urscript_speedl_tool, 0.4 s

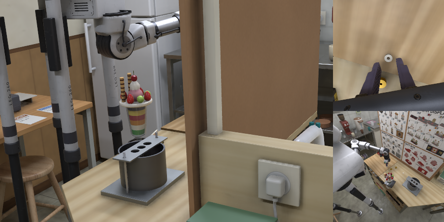R 131 497 1505, -1 100 0, 100 1 -1, 30. Base. Camera 551, -2 29 96, 100 6 0

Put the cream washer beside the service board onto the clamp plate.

speedl(in_tool([0.000, 0.001, 0.072, 0.00, 0.00, 0.00]), a=5)
rq_move(185)
set_base([0.000, 0.000, 0.000])
